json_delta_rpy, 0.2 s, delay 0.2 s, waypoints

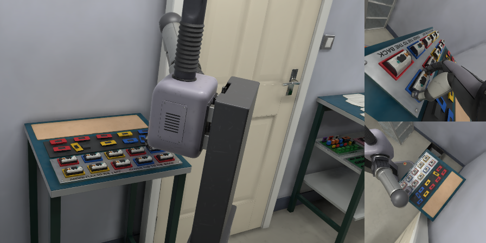R 191 -300 879, 0 0 -100, 70 72 0, 51, tips 12 8 105, 20 72 106, 6 72 105, -8 36 46. Base. Camera -201 1023 1626, 21 -89 -41, -95 -28 13

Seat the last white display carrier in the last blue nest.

{"arm": {"position": {"x": 0.2, "y": -0.1, "z": 0.4}, "rotation": {"roll": 0.0, "pitch": -0.1, "yaw": -0.4}, "grip": 0.67, "thumb": {"thumb_x": 0.1, "thumb_y": -2.1, "thumb_z": 0.1}, "index": {"index_x": 0.1, "index_y": 2.7, "index_z": 0.0}, "middle": {"middle_x": 0.0, "middle_y": 2.7, "middle_z": 0.1}, "ring": {"ring_x": 0.0, "ring_y": -0.9, "ring_z": 0.7}}, "base": {"forward": -0.3, "left": 0.3, "turn_left": 0.0}}
